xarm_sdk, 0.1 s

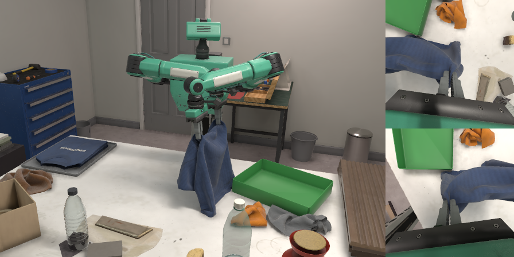R 460 184 1135, 2 12 -99, 98 -22 -1, 4. L 663 140 1136, 3 12 -99, 98 -21 0, 6. Base. Camera 2008 465 1687, -91 -24 -35, -26 97 2
right.set_servo_cartesian([460.0, 183.6, 1134.8, -179.5, -7.1, 77.1])
right.set_gripper_position(34)
left.set_servo_cartesian([663.4, 140.5, 1136.0, -180.0, -7.2, 77.8])
left.set_gripper_position(48)
base.move(0.0, 0.0, 0.0)

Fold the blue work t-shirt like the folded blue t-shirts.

right.set_servo_cartesian([453.9, 156.4, 1115.9, -179.7, -6.6, 77.2])
right.set_gripper_position(8)
left.set_servo_cartesian([657.9, 112.3, 1117.0, -180.0, -6.9, 77.8])
left.set_gripper_position(58)
base.move(0.0, 0.2, 0.0)
